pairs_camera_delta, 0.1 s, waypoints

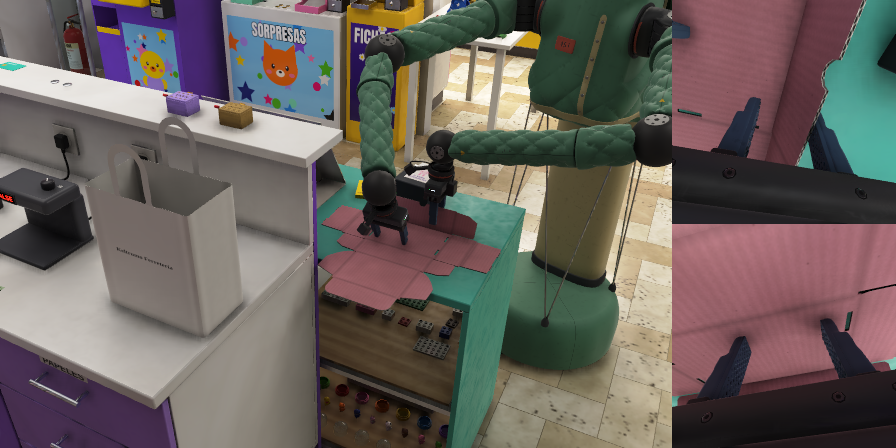R 149 32 1803, 20 58 79, -88 -25 41, 70. L 278 -23 1834, 0 85 52, 47 -46 75, 46. Base. Camera 996, 0 -85 -53

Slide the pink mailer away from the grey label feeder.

R: position x=+2 y=+10 z=+12 rotation rx=+0.1 ry=-0.3 rz=-0.5 grip=+1 | L: position x=-1 y=+0 z=+0 grip=-40 | base forward=+0 left=+0 turn_left=+0.0
